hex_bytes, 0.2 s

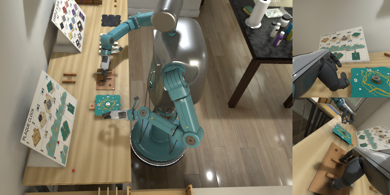R -151 1311 1179, 0 100 0, -19 0 -98, 50, tips 15 2 125, 15 92 125, 6 43 74. L -112 1272 839, -60 71 37, 78 41 47, 12, tips 18 -28 107, 18 -66 108, 6 -43 74. Base. Camera 1333, 7 79 61, 100 -8 0

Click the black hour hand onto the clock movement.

7878137FE7F47FC7FD7B6800800800800800800800800800800800800800800800E07800800800800800800800800800800800800
